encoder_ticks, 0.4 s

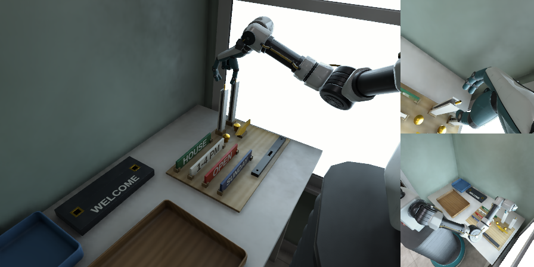R joints 26 48 83 43 -74 4, 519 -549 258, -1 0 -100, 99 -17 -1, 43, tips 15 18 124, 24 76 125, 6 76 125, -10 40 66, -22 39 60. Torso joints 456. Base. Camera 216 377 698, 32 -75 -58, -91 -41 3
2347,2596,2987,2539,1201,2089,43,15,18,124,24,76,125,6,76,125,-10,40,66,-22,39,60,456,0,0,2048

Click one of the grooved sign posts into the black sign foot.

2323,2568,2950,2521,1255,2067,44,15,17,124,24,76,125,6,76,125,-10,40,66,-21,39,60,456,0,0,2048
